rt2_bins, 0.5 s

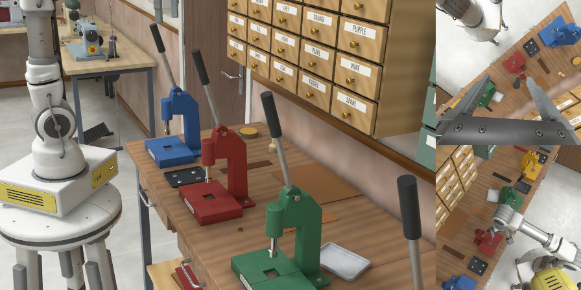R 235 237 593, 0 0 -100, 0 100 0, 80. Camera 872 -983 824, -34 85 -40, 93 38 0

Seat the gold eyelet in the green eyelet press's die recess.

0 138 116 100 140 138 105 178
